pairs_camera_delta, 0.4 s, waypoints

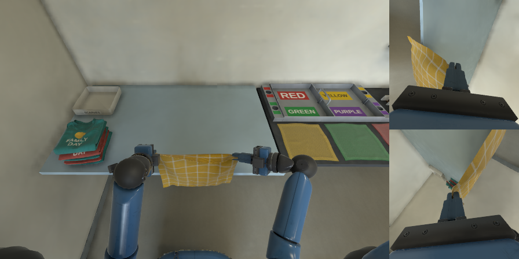R 162 105 691, -80 -5 60, 0 100 9, 2. L -159 89 663, 0 -8 100, 0 -100 -8, 2. Base. Head 0 50. Camera 808, 0 -64 -77

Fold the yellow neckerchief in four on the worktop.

R: position x=+0 y=-6 z=+9 rotation rx=-1.0 ry=+0.0 rz=+0.0 grip=+2 | L: position x=+0 y=-7 z=+10 rotation rx=-1.0 ry=-0.3 rz=-0.4 grip=-2 | base forward=+0 left=+0 turn_left=+0.0 | head pan=+0.0 tilt=+0.1
